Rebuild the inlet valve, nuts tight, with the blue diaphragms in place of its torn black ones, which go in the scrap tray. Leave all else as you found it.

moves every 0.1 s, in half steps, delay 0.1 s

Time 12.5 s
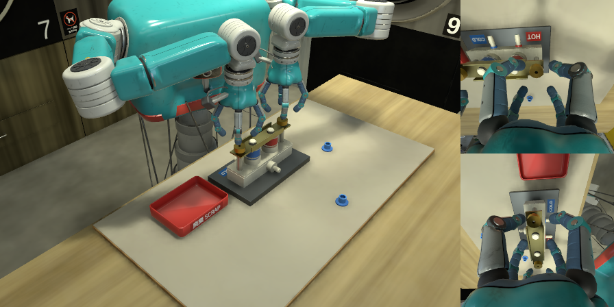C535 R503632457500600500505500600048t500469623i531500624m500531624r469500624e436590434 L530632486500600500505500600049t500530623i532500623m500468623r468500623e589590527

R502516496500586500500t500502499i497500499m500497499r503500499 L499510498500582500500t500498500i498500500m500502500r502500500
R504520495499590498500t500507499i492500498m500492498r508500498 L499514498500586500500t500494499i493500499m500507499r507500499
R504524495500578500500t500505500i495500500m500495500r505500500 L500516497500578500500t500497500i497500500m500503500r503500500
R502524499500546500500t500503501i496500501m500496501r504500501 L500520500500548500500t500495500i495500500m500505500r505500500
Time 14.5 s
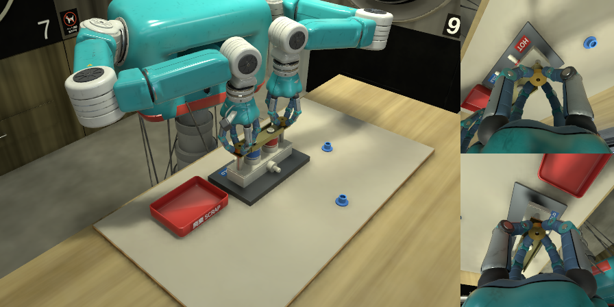C535 R504640456500600500448500585023t500481623i519500623m500517623r483500623e436595434 L530639485500600500568500573023t500519623i517500623m500483623r481500623e589596527

R500496500500382500500
R500496500499384498500t500512494i481500490m500482491r518500491
R500496503499384498500t500513493i480500489m500481489r519500489
R500496503500382500500r519500490
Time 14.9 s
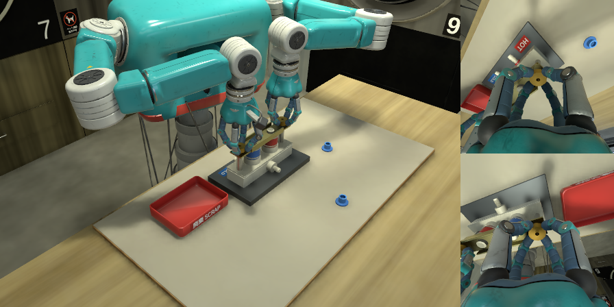C535 R504640456500600500401500516022t500482623i518500623m500517623r483500623e436596434 L530639485500600500568500573023t500519623i517500623m500483623r481500623e589596527

R501496502500382500500t500513494m500481490
R501494502500382500500
R500494503499382498500 Lt500490495i488499494m500513494r516499493
R500496503499382498500
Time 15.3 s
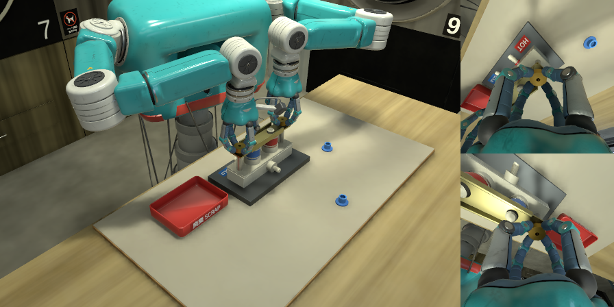C535 R504640456500600500424500435022t500482623i518500623m500517623r483500623e436596434 L530639485500600500568500573023t500519623i517500623m500483623r481500623e589596527

R500496503500382500500
R500496503498382501500
R500496503498384501500
R500496503500384500500
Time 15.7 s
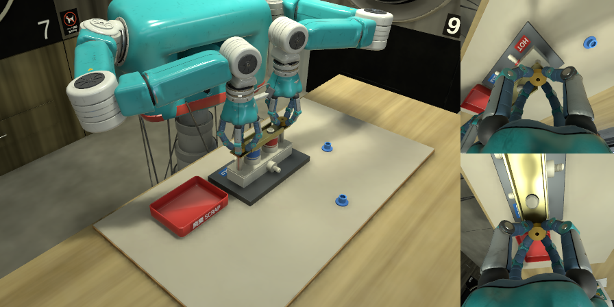C535 R504640456500600499500499400022t500482623i518500623m500517623r483500623e436597434 L530639485500600500568500573023t500519623i517500623m500483623r481500623e589596527

R500496503500382500500
R500496503500382500500 Li487499494r515499493
R500496503500382500500 Li487499494m501512494r515499492
R500496503500390500500t500510496i485500493m500485493r515500493 Li487499494m501512494r515499492
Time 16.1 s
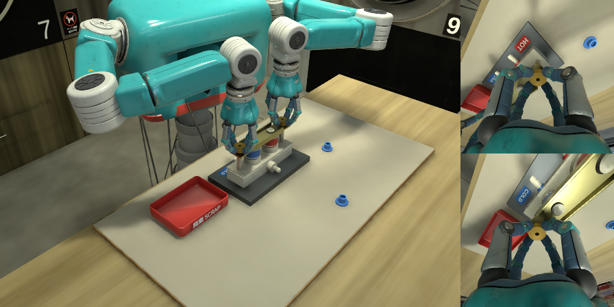C535 R504640456500600500576500435022t500482623i518500623m500517623r483500623e436598434 L530639485499600500568500573023t500519623i517500623m500483623r481500623e589596527

R500496503498430501500t500503499i495500498m500495498r505500498 Li487499494m501512494r515499492
R498494501498472501500t500499500i501500500m500501500r499500500 Li487498494m501512494r515498493
R498492501500496500500t500498500i502500500m500502500r498500500 Li488498494m501512494r515498493
R498488501500510500500t500497500i503500500m500503500r497500500 L500496503500492500500i488498494m501513494r515498493
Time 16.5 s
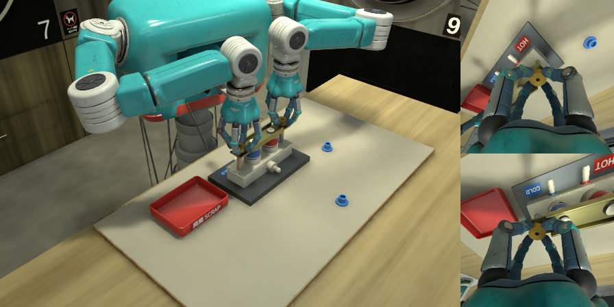C535 R504640456500600500596500473025t500480623i520500623m500519623r481500623e437598434 L530639485499600500568500573023t500519623i517500623m500483623r481500623e589596527

R498486501500550500500t500496500i504500500m500503500r497500500 L498496501500452500500i488498494m501512494r515498493
R498486501500592500500t500497500 L500496500500408500500i488498494m501513494r516498493
R498490501500612500500m500503500r497500500 L500496500500386500500i488498494m501513494r516498492
R500494503500616500500 L500496500500382500500i488498494m501512494r516498492
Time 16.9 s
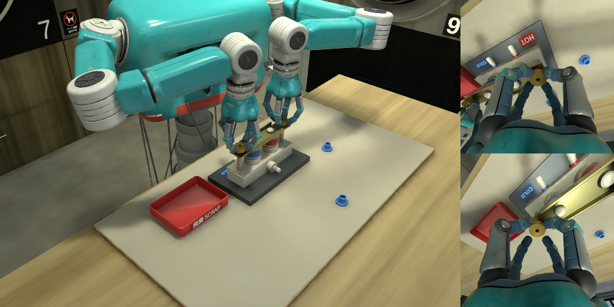C535 R504638455500600500574500433032t500477623i523500623m500522623r478500623e437596434 L531639485499600500529500596023t500519623i517500623m500483623r481500623e589596527

R500496503500618500500 L501496502500384500500i488498494m501512494r516498492
R498496501499618498500 L500496503499384498500i488498494m501512494r516498492
R498498501499618498500 L500496503499382498500i488498494m501513494r515498492
R500498503500618500500 L500496503500382500500t500488494i486498493m501514493r517498491
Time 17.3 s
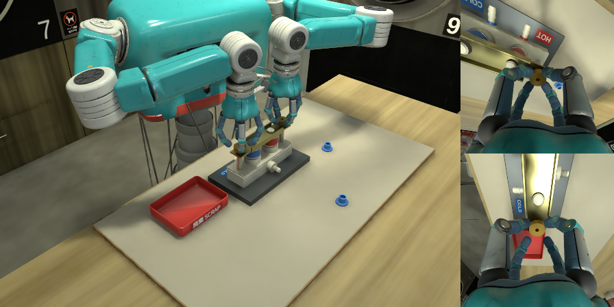C535 R504637455500600499497499400034t500476623i524500623m500524623r476500623e436595434 L531639485500600500446500584023t500519623i517500623m500483623r481500623e589594527

R500498503500616500500 L500496503500382500500t500490496i488498495m501513494r516498493
R500498503500616500500 L500496503500382500500i488498495m501513494r515498493
R497496502500618500500 L500496503500382500500i488498495m501513494r515498493
R498496501500618500500 L500496503497384500500t500490495i488498494m501513494r516498492
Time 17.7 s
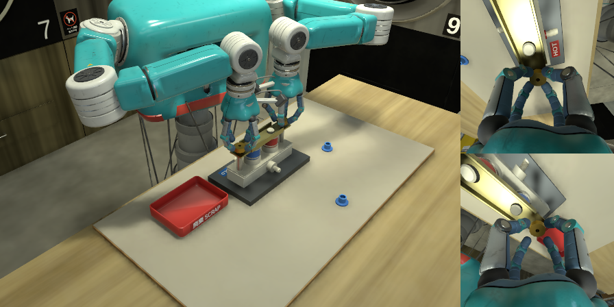C535 R504638456499600500422499437034t500476623i524500623m500524623r476500623e437594434 L531638485500600501401500513023t500519623i517500623m500483623r481500623e590593527

R500496503499618498500 L500496503499384498500i488497494m501513494r516498493e502486503
R500496503499618498500 L500496503500382500500i488497494m501513494r516498493
R498498501500616500500 L498496501500382500500i488497494m501513494r516497492
R498498501500616500500 L497496502499382498500i488497494m502513494r516497492
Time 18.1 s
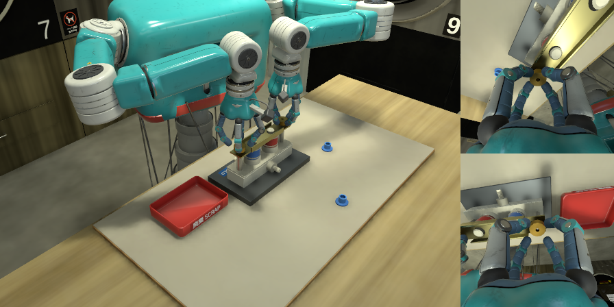C535 R504637456500600499402500519034t500476623i524500623m500524623r476500623e436593434 L531638485500600500425500433023t500519623i517500623m500483623r481500623e590591527

R500498503500618500500 L497496502499382498500i488497494m502513494r516497492
R500496503502618499500 L497496502500384500500i488497495m502513494r516497493
R500496500500618500500 L498496501498384501500t500489495i486497494m502515493r517497492
R500498500500618500500 L498496501500382500500t500490496i487497495m502513494r515497493
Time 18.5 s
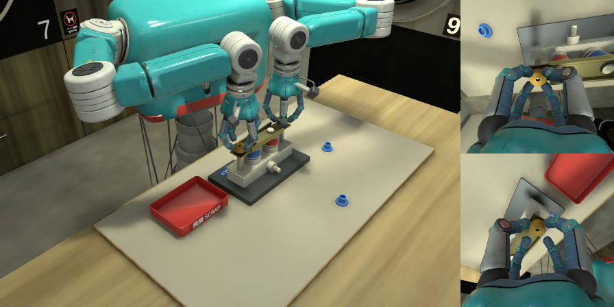C535 R504638456500600500451500587034t500476623i524500623m500524623r476500623e436592434 L531638485500600501502501400023t500519623i517500623m500483623r481500623e590589528

R500498503499616498500 L498496501499382498500i487497494m502513494r515497493
R498498501500616500500 L498496501499382498500t500489495i486497493m502514493r516497492
R498506501500618500500 L498496501500382500500i485497492m502515492r517497491
R500516500500610500500t500505500i495500500m500496500r505500500 L498496501500390500500t500491495i488497494m501512494r514498493
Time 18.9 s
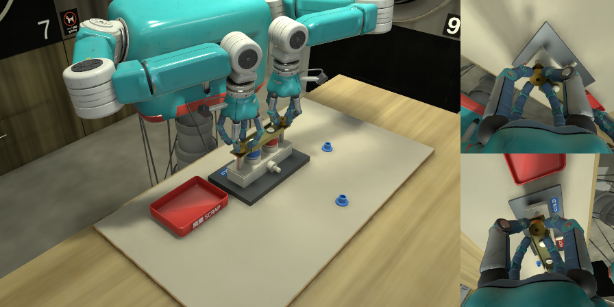C535 R504638456500600500535500594034t500476623i524500623m500524623r476500623e436590434 L531638485500600500578500437023t500519623i517500623m500483623r481500623e590586528

R498512501500568500500t500506500m500495500 L498496501500430500500t500497499i496499499m501504499r505499499
R498502501500524500500t500506500i494500500m500495500r505500500 L498496501500474500500t500501500i501500500m500499500r499500500
R498498501500504500500t500506500i494500500m500495500r506500500 L498492501t500502500i502500500m500498500r498500500
Rt500500499i494500500m500495500r506500500 L498490501t500503500i503500500m500497500r497500500
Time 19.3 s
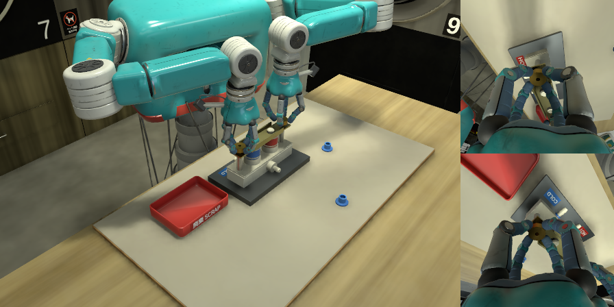C535 R504640456500600500569501572024t500481624i519500624m500519623r481500623e436591434 L531638485500600500597500474026t500520623i519500624m500481623r480500623e590585528

Rt500502499i498500499m500499499r502500499 Lt500503500i504500500m500496500r497500500
Rt500508497i491500496m500492496r508500496 Li504500500m500496500
Rt500513494i484500491m500485492r516500491 Li504500500m500497500
Rt500516492i479500488m500480489r520500489 Li502500500m500498500
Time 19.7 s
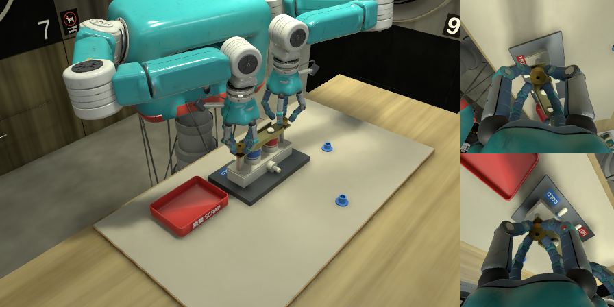C535 R504640455500600500570500572022t500483624i518500624m500518623r482500623e436591434 L530637485500600500597500474033t500524623i523500623m500478623r477500623e589584528

R500496503500494500500t500514493i480500489m500481490r519500490 L501496502500508500500r499500500
R500496503500454500500t500513494i482500491m500483492r517500492 L501492502500548500500
R500496503500408500500t500512494i483500491m500485492r516500492 L500488503500592500500
R500496503499386498500i484500492m500485493r515500492 L498492501500612500500
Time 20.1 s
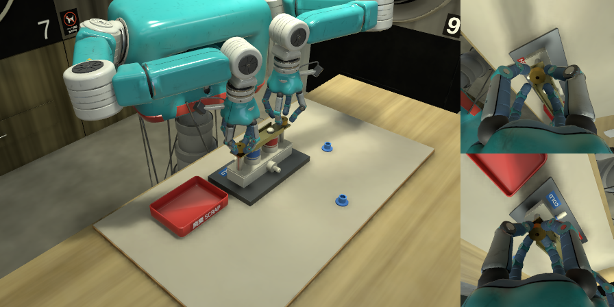C535 R504640456499600500551500586020t500483623i517500623m500517623r483500623e436591434 L531637485500600501588500452034t500524623i524500624m500476623r476500623e590584528

R500496503500382500500t500511495i485500493m500486494r515500493 L498496501500616500500e503506500
R500496503500382500500r514500493 L501498502500618500500
R500496503500384500500 L500496503500618500500
R500496503500384500500m500487494 L498498501500618500500
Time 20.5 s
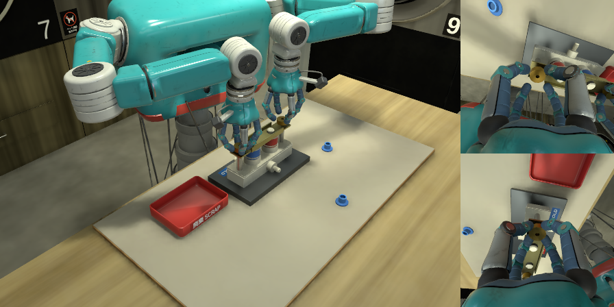C535 R504640456500600500468500595021t500483623i517500623m500517623r483500623e436592434 L531636485500600500520500402034t500524623i524500624m500476623r476500623e590586528

R500496503500382500500i485500493 L500498500500618500500
R500496503500382500500t500510495r513500494 L501498502500618500500
R500496503499382498500 L498496501500618500500
R498496501499382498500 L498496501500616500500
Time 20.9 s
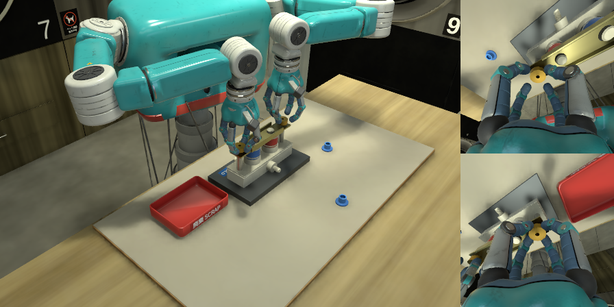C535 R504640456500600500407500537021t500483623i517500623m500517623r483500623e436594434 L531636485500600500438500421034t500524623i524500624m500476623r476500623e590589528

R498496501500382500500 L498498501501616502500
R500496503498382501500 L498498501501618502500
R498496501500382500500 L498496501500618500500
R498496501500382500500 L498496501500618500500
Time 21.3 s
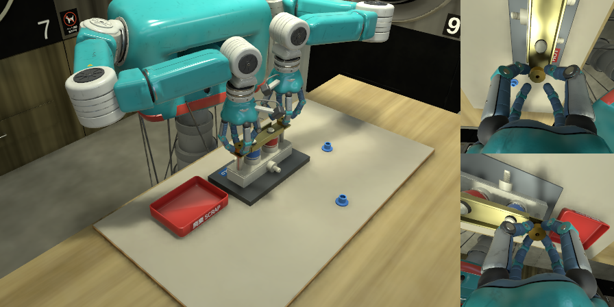C535 R504640456500600499412500453021t500483623i517500623m500517623r483500623e436595434 L531636485499600500400500496034t500524623i524500624m500476623r476500623e590591527

R498496501500384500500 L498498501500618500500
R498496501500382500500 L498498501500616500500
R498496501500382500500 L498498501500616500500
R498496501498382501500 L498498501500618500500
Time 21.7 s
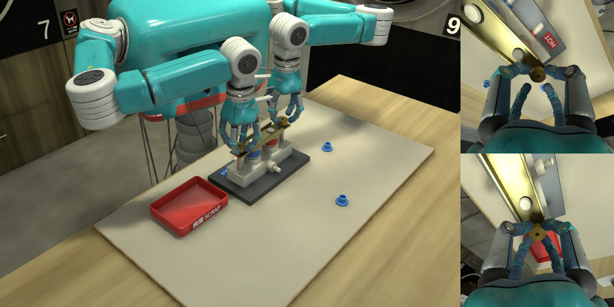C535 R504640456500600500479500402021t500483623i517500623m500517623r483500623e436596434 L531636485500600500432500573034t500524623i524500624m500476623r476500623e589593527

R498496501498382501500 L500496503500618500500
R498496501500382500500 L498496504500618500500
R498496501500384500500 L497498502500616500500
R498496501500384500500 L498508501500616500500
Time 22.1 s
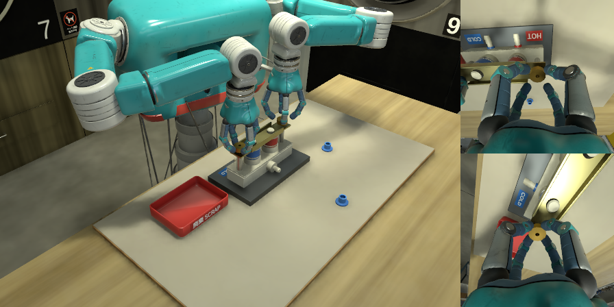C535 R504640456500600500561500421021t500483623i517500623m500517623r483500623e436597434 L531636485500600500512500599034t500524623i524500624m500476623r476500623e589595526

R500496500500390500500t500508497i489500495m500490496r510500496 L500516503500610500500t500496500i495500500m500505500r505500500
R500496500500430500500t500503499i496500499m500496499r503500499 L500512503500570500500t500495500i494500500r506500500
R498496501500472500500t500499500i501500500m500501500r499500500 Lt500495500i494500500m500505500r506500500
R498494501t500498500i502500500m500502500r498500500 Lt500495500i494500500m500506500r506500500
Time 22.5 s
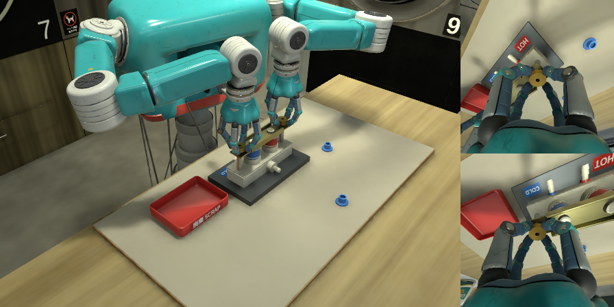C535 R504640456500600500596500472022t500482624i518500624m500518624r482500623e436597434 L531639485499600500568500573027t500520623i520500624m500480623r480500624e589598526

R500490503500510500500t500497499i503500499m500503499r497500499 L498498501500500500500t500499500i494500500m500506500r504500500
R500486503499550498500t500496499i504500499m500504499r496500499 Lt500499499i498500499m500502499r502500499
R498484501500592500500t500495500i505500500m500505500r495500500 L498498501500492500500t500495497i493500496m500506496r508500496
R498488501500612500500 L498498501500452500500t500491496i488500494m500510495r513500494
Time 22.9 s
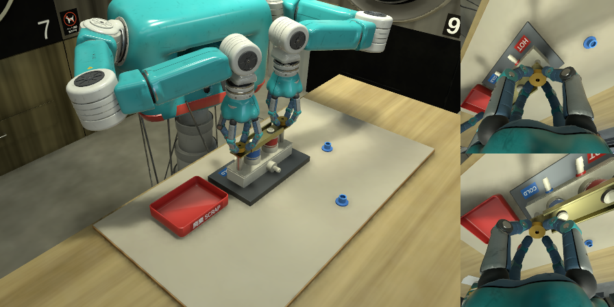C535 R504638456500600500587500450030t500478623i522500623m500521623r479500623e436596434 L531639485499600500568500573023t500519623i518500624m500482624r481500624e589598526

R498494501500616500500i502500500m500502500 L498496501499410498500t500489495i485500492m500514493r516500492
R500498503500618500500 L498496501499388498500t500490496i486500493m500513494r515500493
R500498503500618500500 L500496500500382500500
R500498503500618500500e497490500 L500496500500382500500
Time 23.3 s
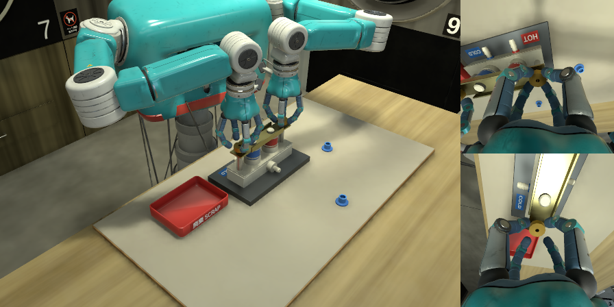C535 R504638456500600500518500402035t500476623i524500623m500524623r476500623e436595434 L531639485500600500509500600021t500518623i517500623m500483623r482500623e589597526

R498498501500618500500 L500496500500382500500
R498496501499618498500 L500496500498382501500
R500496503499616498500 L501496502497382500500
R498498501500616500500 L500496503499382498500
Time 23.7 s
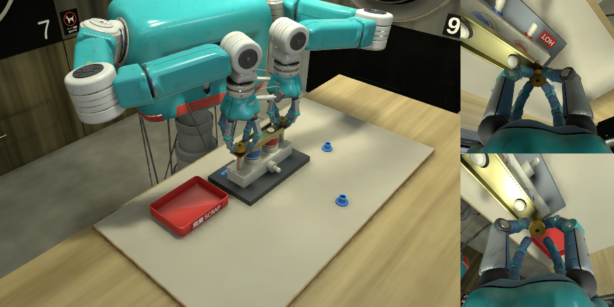C535 R504637456500600499437499422035t500476623i524500623m500524623r476500623e436593434 L531639485499600500430500571021t500518623i517500623m500483623r482500623e589596527

R498498501502618499500 L498496501500382500500
R500496503500618500500 L500496503500384500500
R500496503500616500500 L500496503500384500500
R498498501500618500500 L500496503500382500500e502486503
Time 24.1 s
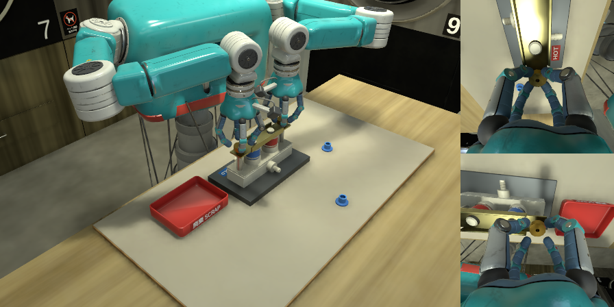C535 R504637456500600500400500498035t500476623i524500623m500524623r476500623e436592434 L531639485500600500400500493021t500518623i517500623m500483623r482500623e590595527

R498498501500618500500 L500496503499382498500
R500496503500618500500 L500496503499382498500
R501496502499618498500 L500496503500382500500
R498498501500616500500 L500496503500382500500
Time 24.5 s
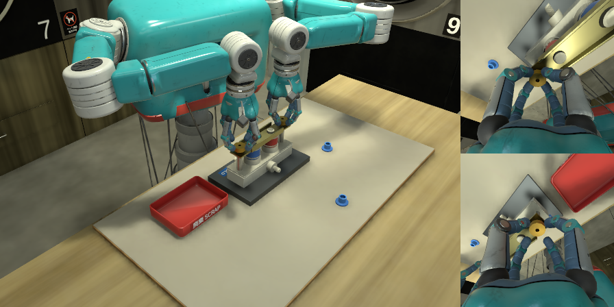C535 R504638456500600500434500575035t500476623i524500623m500524623r476500623e436590434 L531639485500600500441500419021t500518623i517500623m500483623r482500623e590592527

R498498501500616500500 L498496501499382498500
R498496501500618500500 L498496501499382498500
R500498503500618500500 L498496501500384500500
R500508503500618500500 L497496502500384500500
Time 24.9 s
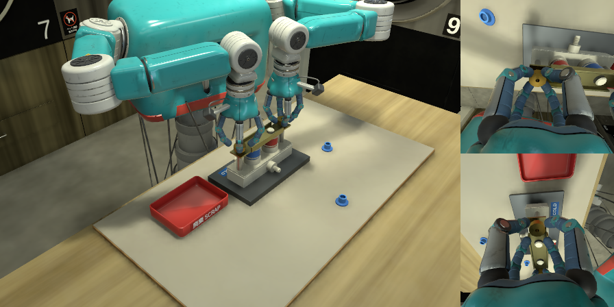C535 R504637456500600500514500599035t500476623i524500623m500524623r476500623e435588434 L531639485500600500524500403021t500517623i517500623m500483623r482500623e590591527

R500516500500610500500t500505500i496500500m500497500r504500500 L497496502499382498500
R500510500500568500500t500506500i495500500m500496500r505500500 L498496501499382498500
R498502501t500506500i495500500r505500500 L498496501500390500500t500493497i490501496m500510496r511501495
R500498503500504500500t500506500i495500500m500496500r505500500 L498496501500430500500t500498499i496500499m500503499r504500499
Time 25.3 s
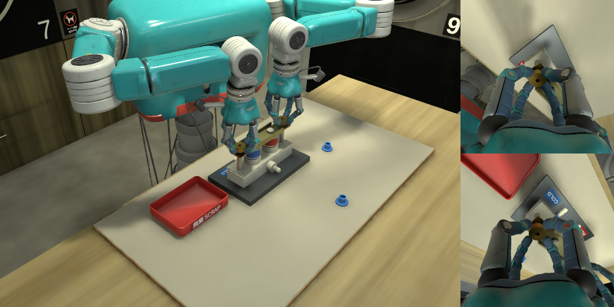C535 R504640455500600500569500572028t500480624i521500623m500522623r479500623e435588434 L531639485500600500589500454021t500517623i517500623m500483623r482500623e590588528

Rt500501499i494500500m500496500r505500500 L498496501500472500500t500501500i501500500m500499500r499500500
Ri499500500m500496501r501500500 L498492501t500502500i502500500m500498500r498500500
R500498503t500505498i496500498m500498499r503500498 L498490501t500503500i503500500m500497500r497500500
Rt500509497i491500496m500494497r508500496 L500492503500502500500t500504499i504500499m500496499r496500499
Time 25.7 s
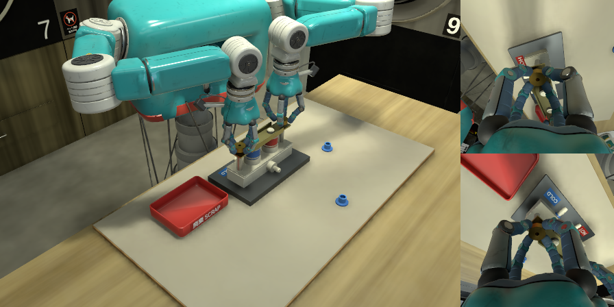C535 R504640456500600500570500572025t500480624i520500624m500519624r481500624e436588434 L531638485500600500597500475025t500520623i519500624m500481623r480500624e590587528

Rt500512496i486500494m500490495r513500494 Lt500504500i505500500m500495500r495500500
Rt500512495i485500493m500487494r515500493 Li504500500
Rm500488494 Li502500500r498500500
R500496503500490500500 L498496501500508500500
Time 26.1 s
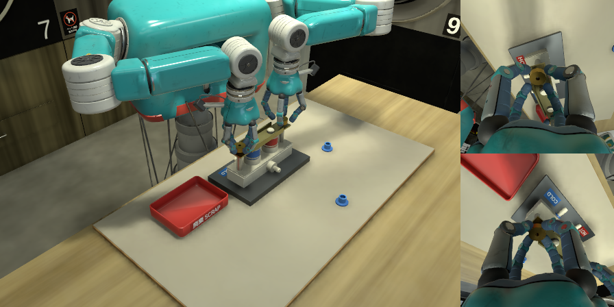C535 R504640455500600500570501572022t500482624i518500623m500518623r482500623e435588434 L531637485500600500597500474034t500524623i524500624m500477623r476500624e590587528

R500496503500452500500 L498492501500548500500
R500496503500410500500 L500488503500592500500
R500496503500388500500 L500490503500612500500
R500496503500384500500 L501494502500616500500
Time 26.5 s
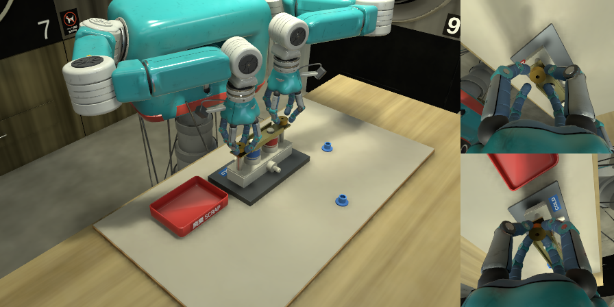C535 R504640456499600500532501595022t500482624i518500623m500518623r482500623e436589434 L531636485500600500576500434035t500524623i524500623m500476623r476500623e590588528

R500496503500382500500 L500496500500618500500
R500496503500382500500 L500498500500618500500
R500496503500382500500 L500498503500618500500
R500496503500382500500 L500496503500618500500
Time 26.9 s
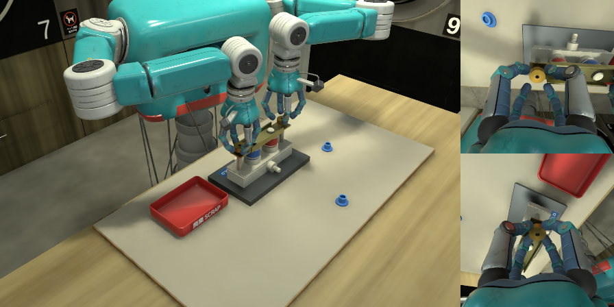C535 R504640456499600500449500586022t500482624i518500623m500518623r482500623e436591434 L531636485500600500499500400035t500524623i524500623m500476623r476500623e590590527

R498496501500382500500 L498496501500618500500
R498496501500382500500 L500498500500616500500
R498496501500382500500 L500498500500616500500
R498496501500384500500 L498498501500618500500
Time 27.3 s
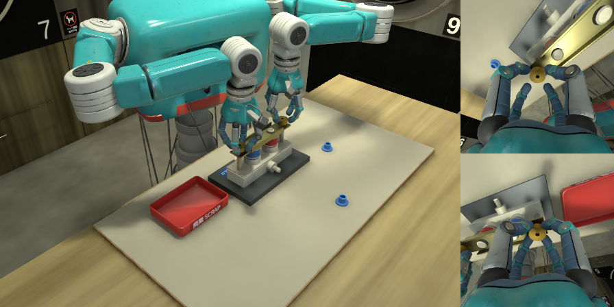C535 R504640456500600500401500516022t500482624i518500623m500518623r482500623e436592434 L531636485500600500423500436035t500524623i524500623m500476623r476500623e590592527

R498496501500384500500e500500500 L498498501500618500500
R498496501500382500500 L498496501500618500500
R498496501500382500500i486499493r513499494 L498496501500618500500
R498496501500382500500 L498498501502616499500
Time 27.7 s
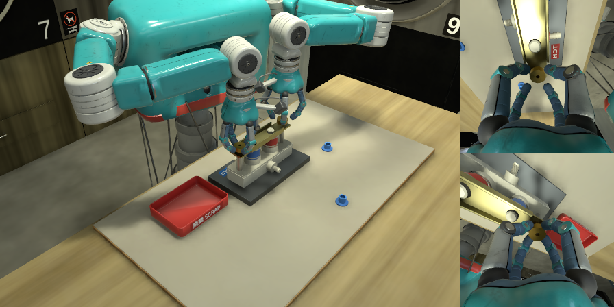C535 R504640456500600500424500435022t500482624i518500623m500518623r482500623e436593434 L531636485500600500402500517035t500524623i524500623m500476623r476500623e589594527

R498496501500382500500 L498498501502616499500e501490502
R498496501500382500500 L498498501500618500500e503480505
R498496501497382500500 L498496501500618500500
R498496501497384500500 L497498502500618500500
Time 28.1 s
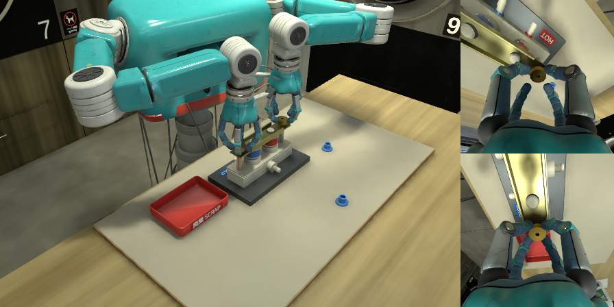C535 R504640456500600500500500400022t500482624i518500623m500518623r482500623e436594434 L531636485500600500450500586035t500524623i524500623m500476623r476500623e589592527

R500496500500384500500 L497496502501618502500
R501496502501382502500 L500498503502618499500
R500496503500382500500 L500508503500616500500
R500496503499390498500t500508497i489499496m500491496r510499496 L500516503500608500500t500495500i495500500m500504500r505500500
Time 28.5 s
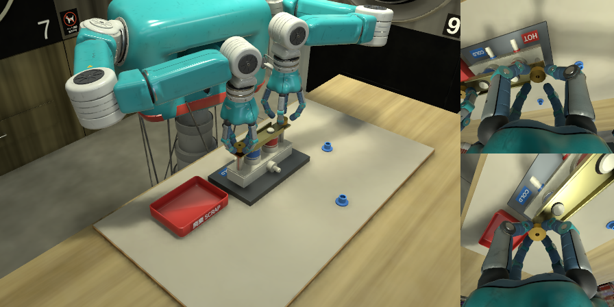C535 R504640456500600500576500435022t500482624i518500623m500518623r482500623e436595434 L531636485500600500533500594035t500524623i524500623m500476623r476500623e589594526

R501496502500430500500t500503499i496500499m500497499r504500499 L500512503500568500500i494500500m500505500
R498496501500472500500t500499500i501500500m500501500r499500500 Lt500494500i494500500m500505500r506500500
R500494503t500498500i502500500m500502500r498500500 L498498501500504500500t500494500i494500500m500505500r506500500
R500490503500508500500t500497499i503500499m500503499r497500499 L498496501500502500500t500500499i499500500m500505500r501500500
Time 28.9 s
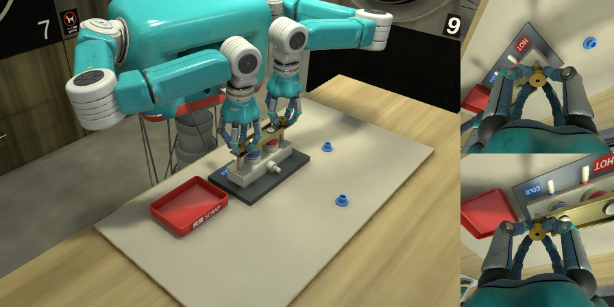C535 R504640456500600500596500473026t500481624i520500624m500520623r481500624e436596434 L531639485500600500568500573026t500519624i519500624m500480623r480500624e589596527

R498486501500550500500t500496499i504500499m500504499r496500499 Lt500497498i496500498m500503499r504500498
R498486501500592500500t500496499m500504500r496500499 L498498501500490500500t500493496i491500495m500507496r509500495
R498490501500614500500t500497500m500502501r497500500 L498498501500450500500t500489495i486500493m500512493r514500493
R498494501500618500500t500499500m500501501 L500496500500410500500t500489495i486500493m500513493r515500493
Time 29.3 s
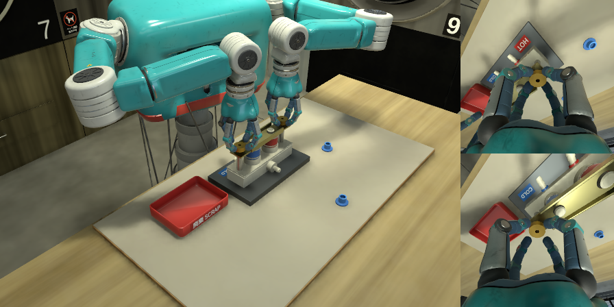C535 R504638456500600500574500433034t500476623i523500623m500523622r477500623e436595434 L531639485500600500563500578023t500519623i518500623m500482623r481500623e589596526

R498496501500618500500 L500496500499388498500m500512495
R500498503500616500500 L500496500499384498500
R500498503500616500500 L500496500500382500500t500490496
R498498501500618500500e498484501 L500496500498382501500
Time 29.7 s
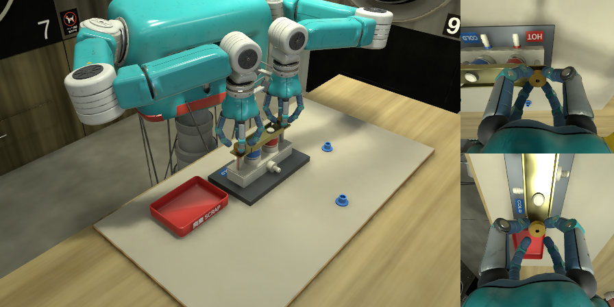C535 R504638456500600500497500400035t500476623i524500623m500524623r476500623e436593434 L531639485500600500488500599022t500518623i517500623m500483623r482500623e589595526

R498496501500618500500 L500496500497382500500
R500496503500618500500 L498496501499382498500
R498500501500618500500 L500496500500382500500
R498498501499616498500 L501496502500384500500
